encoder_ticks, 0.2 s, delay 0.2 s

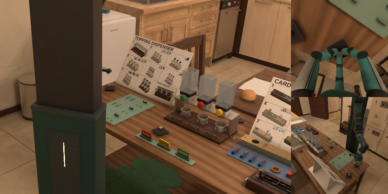R joints -28 21 64 -37 -65 -112, 504 159 54, 0 0 -100, -87 49 0, 12, tips 0 -14 152, 13 8 151, -12 7 153. Torso joints 779. Base. Camera -1170 -494 883, 88 19 -43, 24 -97 6
1728,2281,2774,1630,1310,771,12,0,-14,152,13,8,151,-12,7,153,779,0,0,2048

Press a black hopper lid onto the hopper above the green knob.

1826,2225,3052,1668,1125,636,0,0,3,143,-6,-2,140,10,-4,139,779,0,0,2048
